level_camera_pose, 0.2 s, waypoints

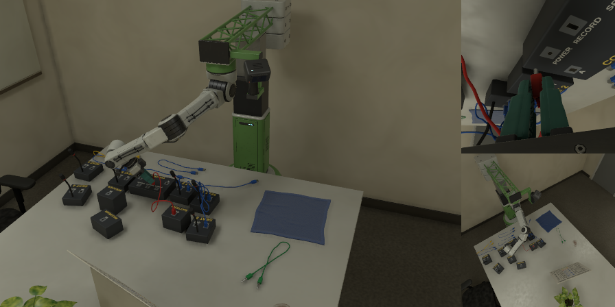R -417 1195 1768, 60 80 7, -21 7 98, 12. Base. Camera 1314, -2 51 86, 100 3 0
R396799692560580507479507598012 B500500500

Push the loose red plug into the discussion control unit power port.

R397802697565576510485500599000
